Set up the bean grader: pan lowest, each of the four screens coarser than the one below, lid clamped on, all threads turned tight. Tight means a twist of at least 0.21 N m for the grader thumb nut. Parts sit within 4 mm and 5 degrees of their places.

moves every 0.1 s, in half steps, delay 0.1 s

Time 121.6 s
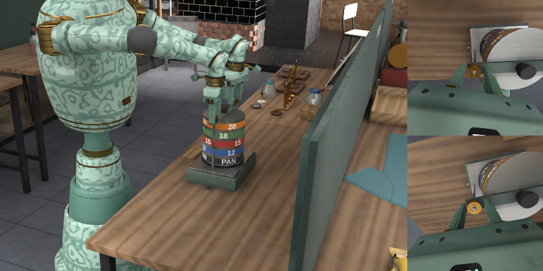C524 R511662650500600500525500597042e455582611 L533659697500600500446500416042e499620759

R498500499501384498500 L499498502501384498500
R498500499500384500500 L500498500498384499500
R500500500498384499500 L498498499498384499500e505486505
R500498500499386498500 L498500499500386500500
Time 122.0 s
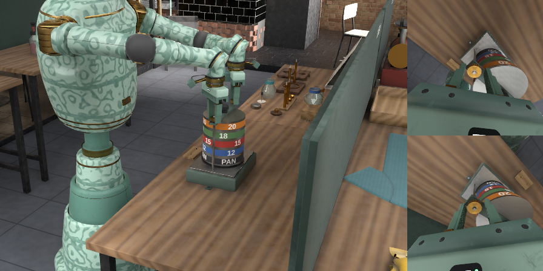C524 R511662650499600501444499583042e454588609 L533659698500600500527500404042e501615761

R498500499499386498500 L498500501500386500500
R498500499499384498500 L500498500501384498500
R498500499499384498500 L500498500501384498500
R498500499498384499500e498516499 L500498500498384499500
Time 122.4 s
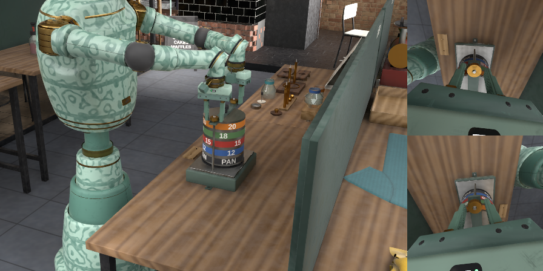C524 R511662650500600501401500514042e453593608 L533659697500600501590500455042e502611762

R500500500498384499500 L498500501498384499500
R499498502499386498500 L498498501500386500500
R498500499499386498500 L498498499500386500500
R498500499499384498500 L500498500501384498500
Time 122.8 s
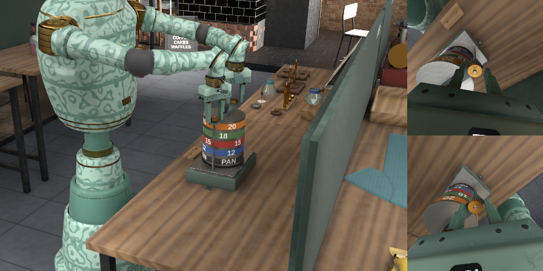C524 R511662650500600500423500436042e453597607 L532659698500600500593500536042e503607763

R498500499500384500500 L500500500501384498500
R500500500500384500500 L499500502498384499500
R500500500499384498500 L499498502498384499500e501490504
R498498501499384498500 L498498499498384499500
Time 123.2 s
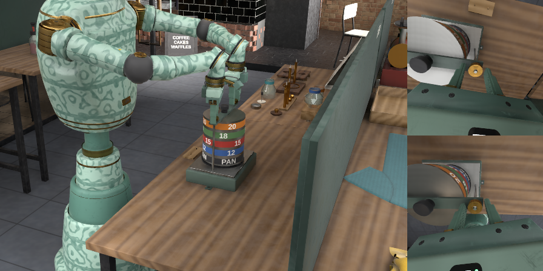C524 R511662650500600500496500400042e452602608 L533659698500600500535500594042e504603764

R498500501499392498500 L498498499501392498500
R500500500500432500500 L498498499500432500500
R500500500500474500500 L498498499500474500500
hold
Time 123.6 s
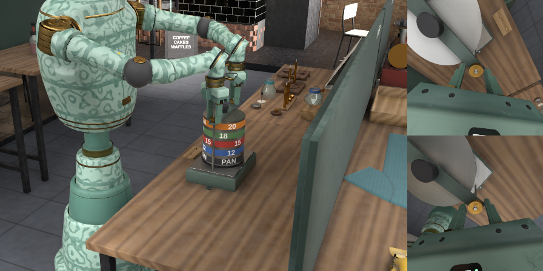C524 R511662650500600500554500416042e451606609 L532659697500600500474500597042e504600764

R498498499500500500460 L500500500500500500460
R498498499500502500460 L500500500500502500460
R498498501500500500471 L499500498498502499471
hold
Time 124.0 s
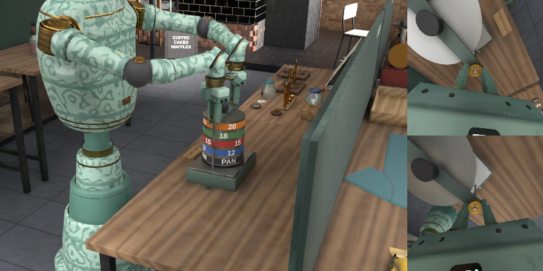C524 R511662650500600500555500416028e451606608 L533659698500600501474499597029e504600764

R498498501500508500500 L499500498500508500500
R498498501502548501500e503486497 L499500498500546500500
R498498501502590501500 L499500498500588500500
R498498501502612501500 L499500498499612502500
